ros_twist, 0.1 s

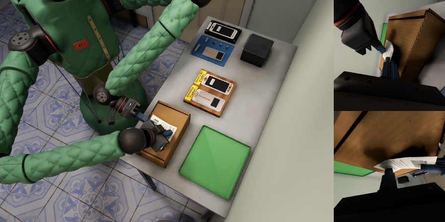R 769 -32 101, 4 67 -74, -100 6 -1, 0. L 690 -60 110, 84 33 -42, -39 -16 -91, 0. Base. Camera 1064 -232 996, -37 26 -89, 66 75 -6

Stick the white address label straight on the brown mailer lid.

right_twist: {linear: {x: 0.000, y: 0.000, z: 0.000}, angular: {x: 0.00, y: 0.00, z: 0.00}}
right_gripper: {position: 0.000}
left_twist: {linear: {x: 0.000, y: 0.000, z: 0.000}, angular: {x: 0.00, y: 0.00, z: 0.00}}
left_gripper: {position: 0.000}
cmd_vel: {linear: {x: 0.000, y: 0.000}, angular: {z: 0.00}}
